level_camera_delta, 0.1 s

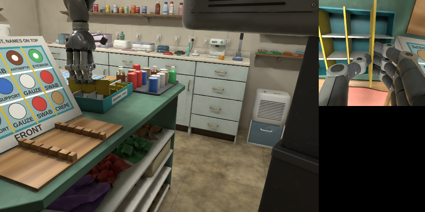R -281 196 862, 7 99 -13, -26 -10 -96, 0, tips 0 -11 175, 30 10 178, 0 10 178, -30 9 178. Base. Camera 1109, 2 33 95, 100 -5 0

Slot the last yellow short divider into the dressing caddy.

R497502501500500502500t500527485i500485493m500486494r500485493
